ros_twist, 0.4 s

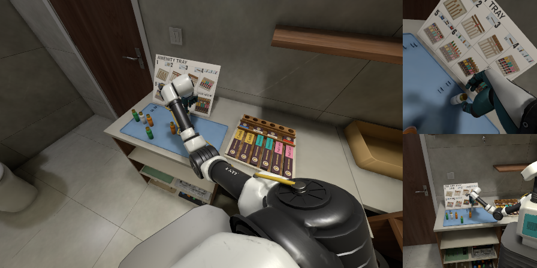R 629 -304 105, 0 0 -100, 79 -62 0, 32, tips 15 23 124, 24 69 125, 6 71 125, -10 40 65, -22 39 59. Base. Head -32 47. Camera 83 -45 579, 55 -36 -76, -52 -85 2

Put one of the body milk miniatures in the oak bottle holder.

twist: {linear: {x: -0.001, y: 0.005, z: -0.024}, angular: {x: 0.00, y: 0.00, z: 0.00}}
gripper: {position: 0.029}
thumb: {thumb_x: 0.000, thumb_y: 0.002, thumb_z: 0.000}
index: {index_x: 0.000, index_y: -0.001, index_z: 0.000}
middle: {middle_x: 0.001, middle_y: -0.007, middle_z: 0.000}
ring: {ring_x: 0.000, ring_y: 0.000, ring_z: 0.000}
little: {little_x: 0.000, little_y: 0.000, little_z: 0.000}
cmd_vel: {linear: {x: 0.000, y: 0.000}, angular: {z: 0.000}}
head: {pan: 0.00, tilt: 0.00}
